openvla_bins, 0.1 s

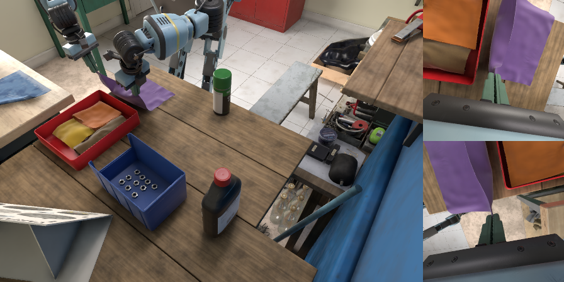R -456 -280 1098, 19 66 73, -60 66 -45, 2. L -270 -177 1009, -13 47 87, 60 -67 45, 2. Base. Camera 750, -1 -66 -75

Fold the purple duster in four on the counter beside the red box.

129 127 129 126 126 130 0 129 128 129 124 128 128 2 128 128 128
